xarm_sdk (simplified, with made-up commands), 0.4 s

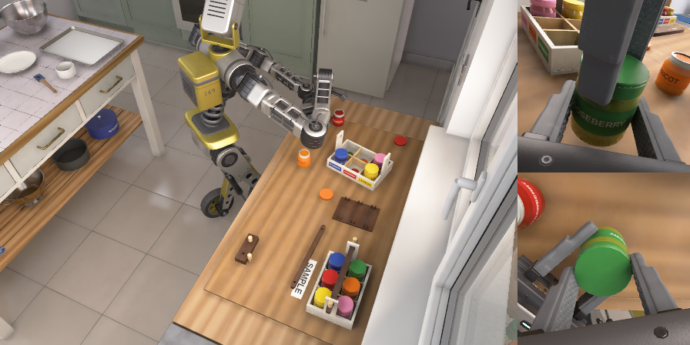R 327 -298 107, 0 0 -100, -66 -75 0, 50. L 328 -301 66, -26 -95 -17, -97 26 0, 51. Base. Camera -582 -1406 1328, 32 59 -74, 86 -51 -4
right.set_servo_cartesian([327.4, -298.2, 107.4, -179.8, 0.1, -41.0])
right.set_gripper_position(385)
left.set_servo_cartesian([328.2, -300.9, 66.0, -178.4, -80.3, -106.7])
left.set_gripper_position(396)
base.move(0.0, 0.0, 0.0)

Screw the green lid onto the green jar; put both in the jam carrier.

right.set_servo_cartesian([328.5, -296.9, 107.3, -179.9, 0.2, -86.9])
right.set_gripper_position(308)
left.set_servo_cartesian([328.0, -300.5, 66.2, -178.4, -80.3, -106.7])
left.set_gripper_position(322)
